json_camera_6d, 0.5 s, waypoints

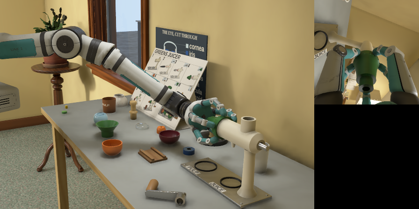R 183 62 1105, 48 25 -84, -51 -70 -50, 62, tips 0 -39 146, 36 -12 147, 23 32 146, -24 32 146, -37 -12 146. Base. Camera 532, 0 -96 -28
{"arm": {"position": [0.183, 0.062, 1.105], "rotation": [0.712, -0.670, 0.210, -0.508, -0.698, -0.504], "gripper": 0.062, "thumb": [0.000, -0.039, 0.146], "index": [0.036, -0.012, 0.147], "middle": [0.023, 0.032, 0.146], "ring": [-0.024, 0.032, 0.146], "little": [-0.037, -0.012, 0.146]}, "base": [0.000, 0.000, 0.000]}

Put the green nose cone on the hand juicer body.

{"arm": {"position": [0.184, 0.063, 1.104], "rotation": [0.757, -0.599, 0.260, -0.438, -0.761, -0.479], "gripper": 0.074, "thumb": [0.000, -0.046, 0.146], "index": [0.043, -0.014, 0.147], "middle": [0.027, 0.037, 0.146], "ring": [-0.028, 0.038, 0.146], "little": [-0.045, -0.015, 0.146]}, "base": [0.000, 0.000, 0.000]}
